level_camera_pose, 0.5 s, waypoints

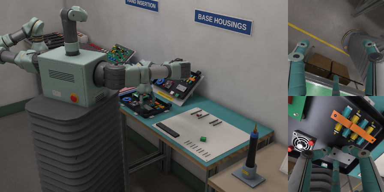R -8 898 1725, 4 100 -4, 58 -6 -81, 33, tips 0 -22 145, 22 13 146, -22 13 146. L -609 670 1815, 0 100 0, 100 0 9, 142, tips 0 82 147, 71 -41 147, -71 -41 147. Base. Camera 1711, -1 44 90, 100 2 0
R498725681504600496558494419033t500500500i500500500m500500500 L348668704500600500600500509142t500500500i500500500m500500500 B500500500

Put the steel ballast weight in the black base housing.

R498728681504600496558494419018t500508497i476493489m524493489
